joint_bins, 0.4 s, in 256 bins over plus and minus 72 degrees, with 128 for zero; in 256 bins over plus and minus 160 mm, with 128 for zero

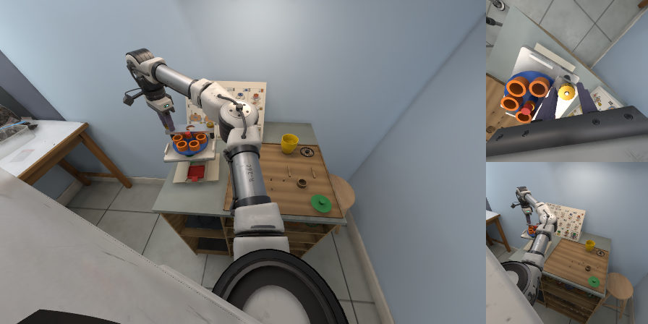R joints -25 102 -85 58 -83 100 -79, 614 531 1015, 1 0 -100, 29 96 0, 37. Torso joints 609. Base. Camera 242 33 1399, 61 28 -74, 41 -91 0

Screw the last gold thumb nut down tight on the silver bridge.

128 127 129 128 127 129 60 46 128 128 128 128
